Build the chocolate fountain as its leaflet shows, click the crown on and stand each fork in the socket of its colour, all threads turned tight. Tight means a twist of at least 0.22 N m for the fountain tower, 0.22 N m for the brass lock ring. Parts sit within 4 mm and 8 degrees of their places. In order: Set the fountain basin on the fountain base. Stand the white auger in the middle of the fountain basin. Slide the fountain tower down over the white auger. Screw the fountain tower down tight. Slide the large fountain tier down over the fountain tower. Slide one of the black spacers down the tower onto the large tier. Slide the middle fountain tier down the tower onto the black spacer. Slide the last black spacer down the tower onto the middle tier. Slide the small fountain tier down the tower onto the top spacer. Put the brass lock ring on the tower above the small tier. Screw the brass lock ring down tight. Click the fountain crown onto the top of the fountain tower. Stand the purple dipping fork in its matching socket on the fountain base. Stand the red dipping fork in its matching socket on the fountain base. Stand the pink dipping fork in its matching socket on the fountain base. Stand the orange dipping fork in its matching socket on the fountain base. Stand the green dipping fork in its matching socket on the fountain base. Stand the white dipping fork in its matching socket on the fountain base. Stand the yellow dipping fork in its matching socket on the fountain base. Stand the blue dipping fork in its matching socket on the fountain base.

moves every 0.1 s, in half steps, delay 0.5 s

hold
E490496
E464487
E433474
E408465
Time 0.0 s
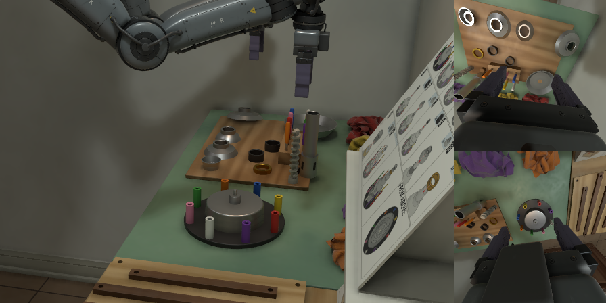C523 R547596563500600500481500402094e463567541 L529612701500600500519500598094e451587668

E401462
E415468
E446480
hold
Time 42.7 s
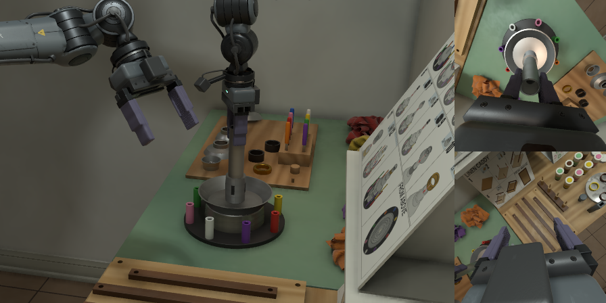C523 R482594489548577458434500425094e383554460 L512628568500600500473500596036e507505620

L500498500
hold
L500498500500500500500
hold
L500498500500500500510
L502500500500498500509
L506500497500496500500
L508498497500478500500
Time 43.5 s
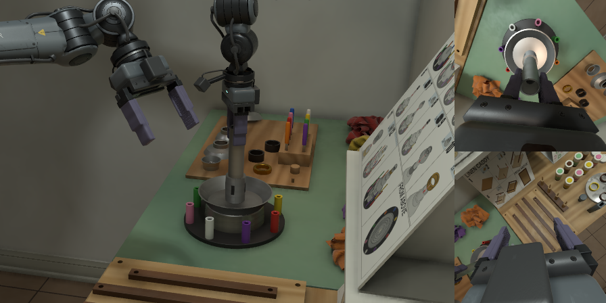C523 R482594489548577458434500425094e383554460 L512628568500600500473500596036e507505620

L504500498500452500500
L500502500500426500500
L498500500500404500500
L500500500500392500500
L500500500500388500500
L500500500500388500500
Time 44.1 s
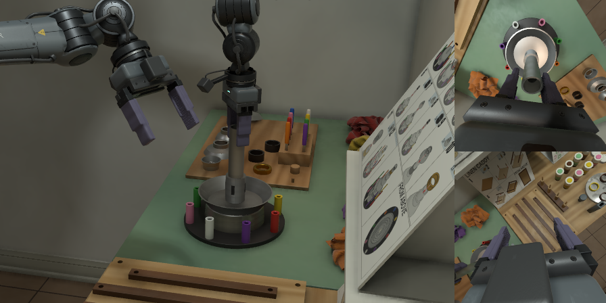C523 R482594489548577458434500425094e383554460 L513628567500600500461500592045e507506620

L500500500500388500500
L498502500500388500500
L500502500500390500500
L500500500500390500500
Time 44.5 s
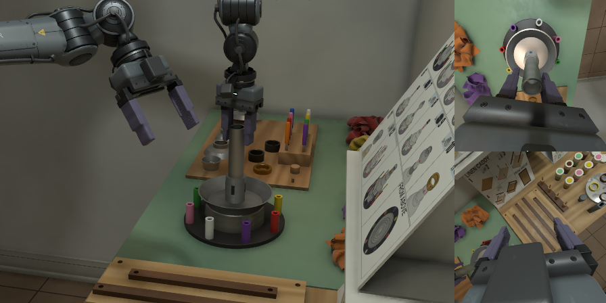C523 R482594489548577458434500425094e383554460 L513628567500600500405500530045e509514626

L500500500500388500500
L500500500500388500500e497524508
L500500500500388500500
L500500500500390500500
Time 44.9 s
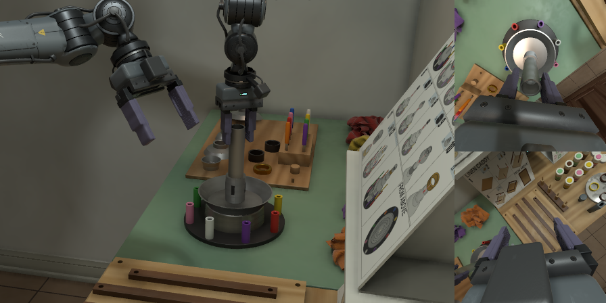C523 R482594489548577458434500425094e383554460 L513628567500600500415500447045e509523631

L500500500500388500500e496514502
L500500500500388500500e498504498
L500500498500388500500e500498498
L500502500500388502500e502494498
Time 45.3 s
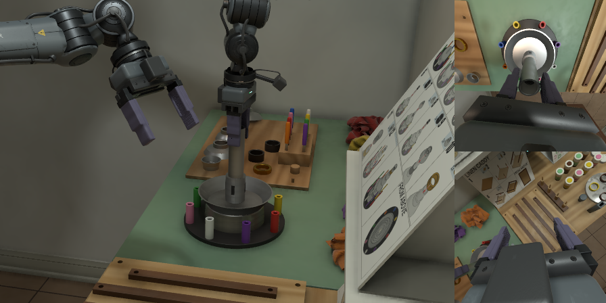C523 R482594489548577458434500425094e383554460 L513628567500600500486500401045e508529634

L500500500500390500500e500500500
L500498500500390500500e500500500
L498500500500388500500e500500500
L500500500500388500500e500500498
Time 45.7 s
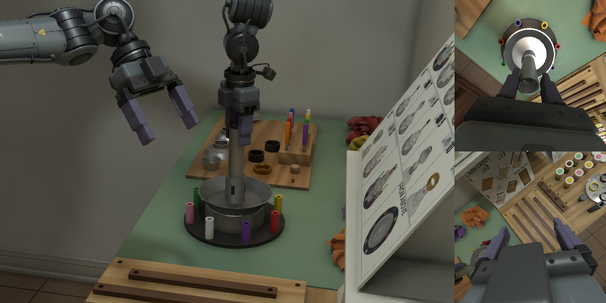C523 R482594489548577458434500425094e383554460 L513628567501600500567500425045e507532634

L500500498500388500500e500498498
L500500500500388500500e498504502
L500500500498388500486e500502502
L500500500498400500500
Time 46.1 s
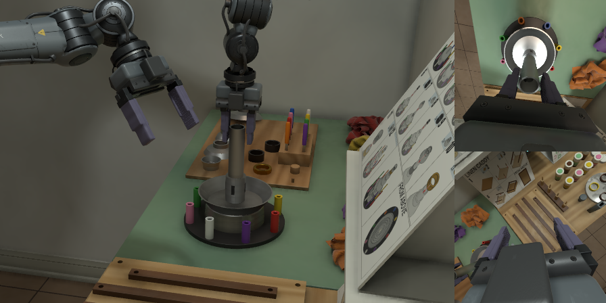C523 R482594489548577458434500425094e383554460 L513628567501600500600499502045e508531634

L500500500500420502500
L500500502500448502500e498508500
hold
L500500498500516500500
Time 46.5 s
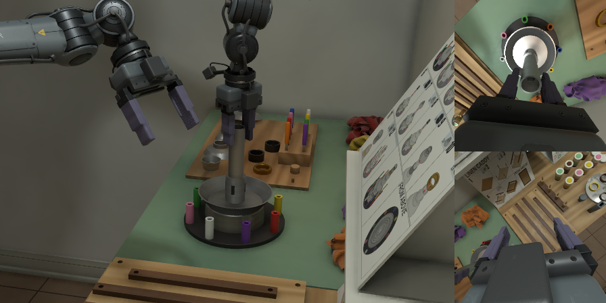C523 R482594489548577458434500425094e383554460 L513628567501600500563500578045e507532634

L500500496500548500500
L500500498500576500500
L500500498500598500500
L500500498500610500500e507464487
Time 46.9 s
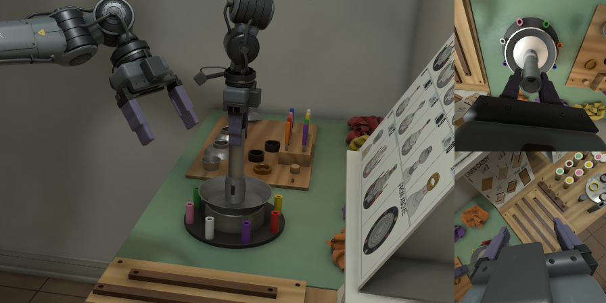C523 R482594489548577458434500425094e383554460 L513628568500600500527500596036e507534635

L500500500500612500500
L502500500500612500500
L502500500500612498500
L504500500500612498500e503462484
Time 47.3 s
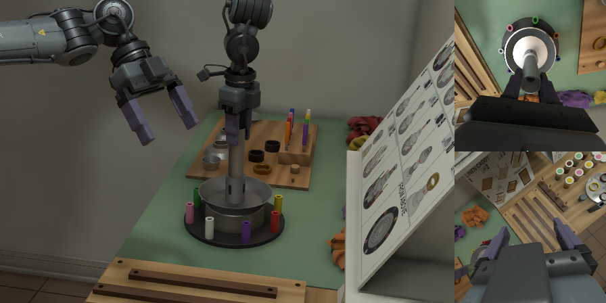C523 R482594489548577458434500425094e383554460 L513628567500600500572500569036e508530634

L504500502500612500500
L506500501500612500500
L506500499500612498500e498460476
L508500499500612498500
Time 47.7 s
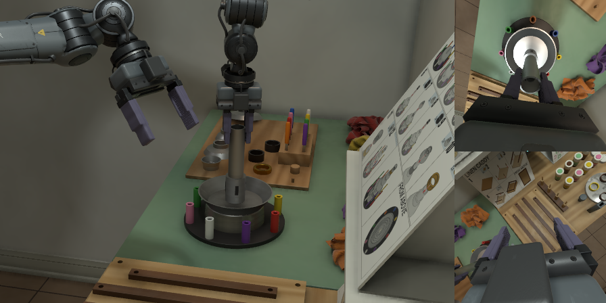C523 R482594489548577458434500425094e383554460 L512628567500600500599500489036e509523631

L508500499500612498500
L508500497500612498500e497484484
L508498497500612498500e499498494
L508498495500612498500e498500500
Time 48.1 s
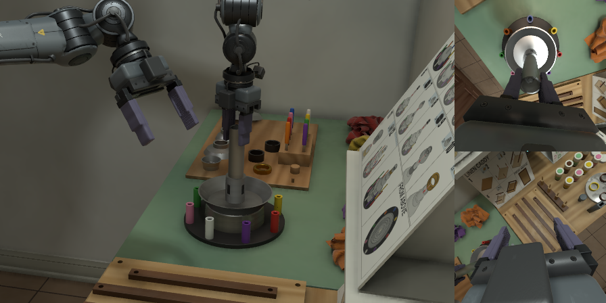C523 R482594489548577458434500425094e383554460 L512629567500600500556500417036e509514626

L508498495500612498500e500502498
L508498495498610498500e502498496
L507498493498610498500e500496496
L505498494498612500500e500498498
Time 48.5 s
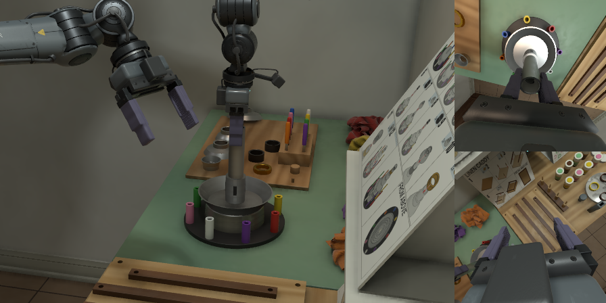C523 R482594489548577458434500425094e383554460 L512629568500600500473500404036e508510623

L505498494498612500500e502500496
L505498494498612500500e502504498
L503498494498612500500e502504500
L503498494498612500500e502500498
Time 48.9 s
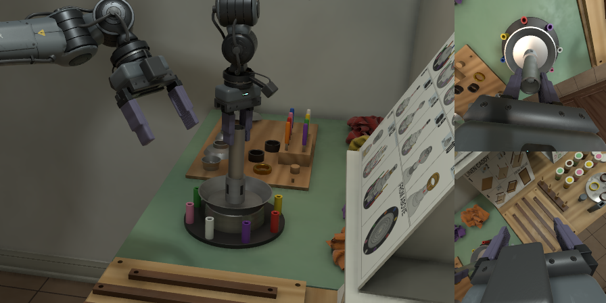C523 R482594489548577458434500425094e383554460 L512629568500600500409500458036e508510623

L503498494500612500500e500502496
L503498494500600500500
L501498494498580500500
L502498496500552500500
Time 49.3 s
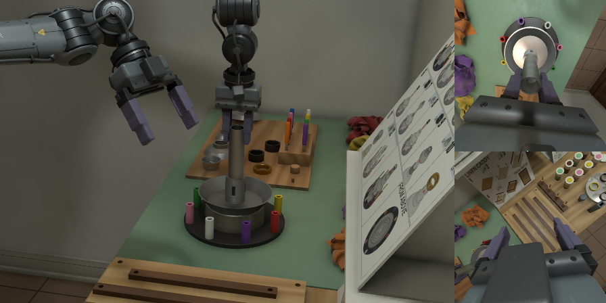C523 R482594489548577458434500425094e383554460 L513629568500600500410500543036e508510623

L502498496500522500500
hold
hold
L502498496500498500510
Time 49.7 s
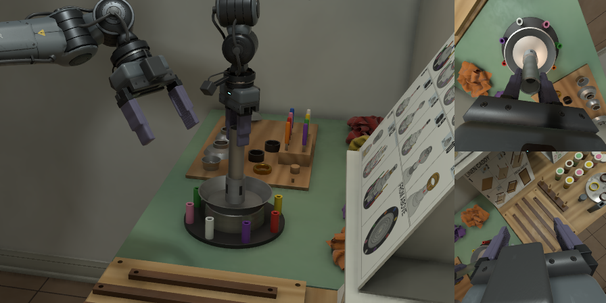C523 R482594489548577458434500425094e383555460 L513629568500600500463500593036e508508621

L502498496500492500509
L502498496500468500500
L502498496500440500500
L502498496500414500500
L500500498500394500500
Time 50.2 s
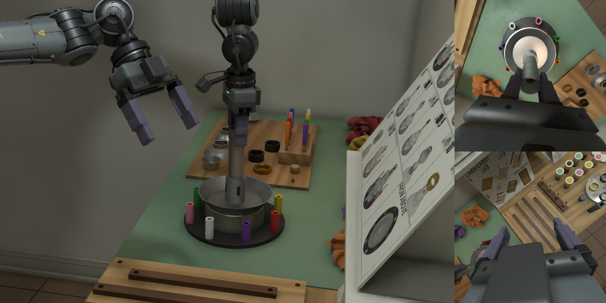C523 R482594489548577458434500425094e383555460 L513629568500600500473500596036e507507621

L500502500500388500500
L500500500500388500500
L500500500500388500500
L500500500500388500500
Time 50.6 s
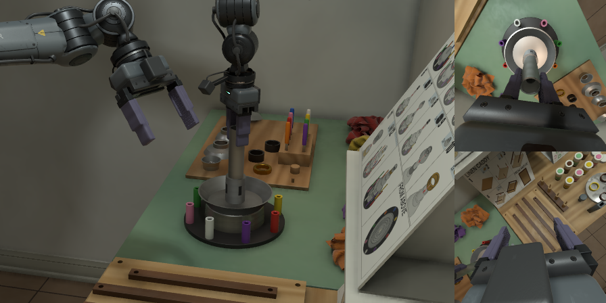C523 R482594489548577458434500425094e383555460 L513629567500600500444500583045e508511624

L500500500500388500500
L500500500500390500500
L500502500500390500500
L500500500500388500500
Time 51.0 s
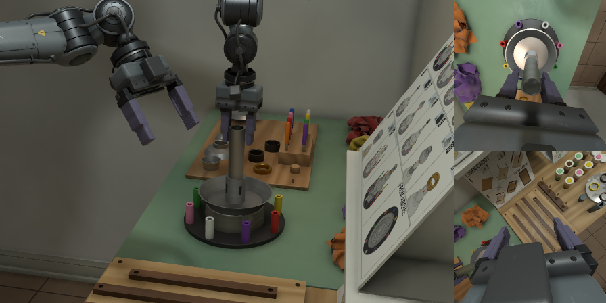C523 R482594489548577458434500425094e383555460 L513629567500600500401500511045e509519629

L500500500500388500500
L500500500500388500500e495522506
L500500500500388500500e498508500
L500500500500390500500e500498500
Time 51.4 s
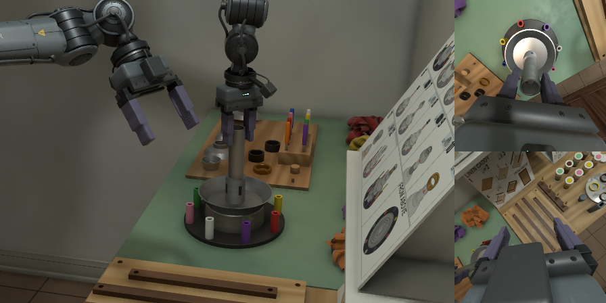C523 R482594489548577458434500425094e383555460 L513629567500600500427500432045e508527633

L500500500500388500500e500500498
L500500498500388500500e500498498
L498500500500388500500e500500500
L500500500500388500500e500500500
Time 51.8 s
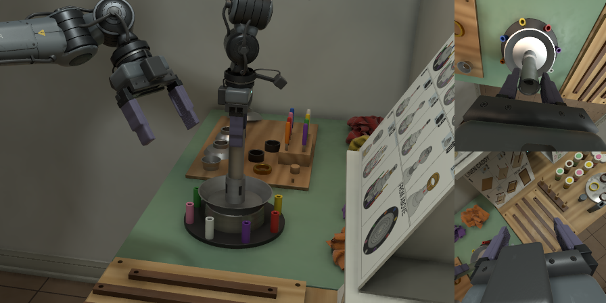C523 R482594489548577458434500425094e383554460 L513629567500600500495500400045e507532635

L500500500500388502500e500500498
L500500500500388500500e498504500
L500500500500390500500e500500500
L500502500500390500500e502494498
